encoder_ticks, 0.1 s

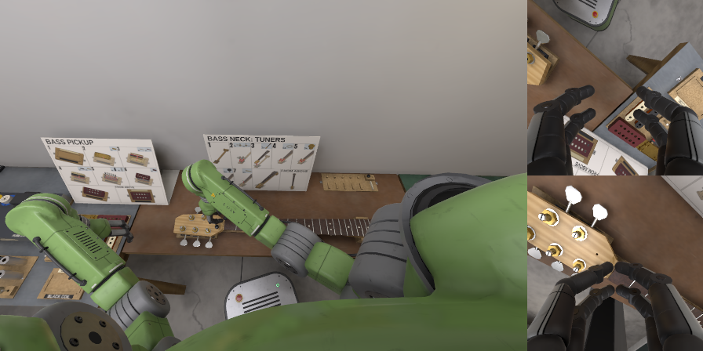R joints -39 -13 67 53 127 140 -123, 399 65 109, -5 -2 -100, 31 -95 0, 1, tips 18 -9 146, 18 8 146, -18 8 146, -18 -9 146. L joints 35 -24 70 68 117 152 15, 386 412 139, 0 -1 -100, -39 92 -1, 55, tips 19 36 147, 18 -36 147, -18 -36 147, -18 35 147. Torso joints 839. Base. Head -16 57. Camera 100 -16 792, 52 -15 -84, -28 -96 0
1608,1900,2806,2648,3495,3643,649,1,18,-9,146,18,8,146,-18,8,146,-18,-9,146,2447,1779,2839,2825,3377,3776,2214,55,19,36,147,18,-36,147,-18,-36,147,-18,35,147,839,0,0,2048,1866,2697

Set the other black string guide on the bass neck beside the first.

1693,1812,2832,2734,3469,3686,772,24,18,-20,147,18,20,147,-18,21,147,-18,-21,147,2448,1780,2838,2825,3378,3775,2215,55,19,36,147,18,-35,146,-18,-36,147,-18,35,147,839,0,0,2048,1866,2697
